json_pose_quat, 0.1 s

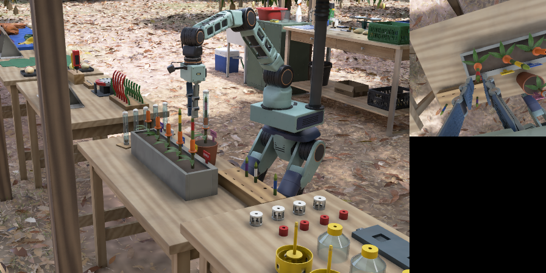R 618 77 1031, 0 0 -100, -25 -97 0, 22. Camera 1863 1502 1550, -64 -70 -31, -74 67 1
{"arm": {"position": [0.618, 0.077, 1.031], "rotation": [0.002, -0.992, 0.127, 0.000], "gripper": 0.022}}

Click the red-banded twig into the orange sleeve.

{"arm": {"position": [0.618, 0.077, 1.040], "rotation": [0.002, -0.992, 0.127, 0.001]}}
